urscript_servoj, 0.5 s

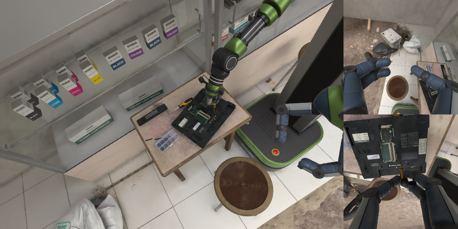R joints -6 -8 78 13 -33 159, 436 -172 810, -3 -2 -100, -95 -31 3, 0, tips 0 -7 144, 12 13 146, -12 5 145. L joints 10 -2 132 47 -87 79, 558 202 1235, 76 0 -64, 1 -100 1, 38, tips 0 28 129, 12 -27 130, -12 -27 130. Torso joints 822. Camera 734 207 1608, -10 -48 -87, -84 51 -18
servoj([-0.1049, -0.1360, 1.3595, 0.2311, -0.5772, 2.7709]) # right
rq_move(255) # right
set_thumb([0.000, -0.007, 0.144]) # right
set_index([0.012, 0.013, 0.146]) # right
set_middle([-0.012, 0.005, 0.145]) # right
servoj([0.1663, -0.0424, 2.3091, 0.8206, -1.5193, 1.3705]) # left
rq_move(179) # left
set_thumb([0.000, 0.028, 0.129]) # left
set_index([0.012, -0.027, 0.130]) # left
set_middle([-0.012, -0.027, 0.130]) # left
set_torso([0.822])

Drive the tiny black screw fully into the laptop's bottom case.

servoj([-0.0966, -0.1342, 1.3779, 0.2555, -0.6123, 2.7294]) # right
set_thumb([0.000, 0.001, 0.141]) # right
set_index([0.012, 0.001, 0.142]) # right
set_middle([-0.012, 0.004, 0.146]) # right
rq_move(180) # left
set_thumb([0.000, 0.028, 0.130]) # left
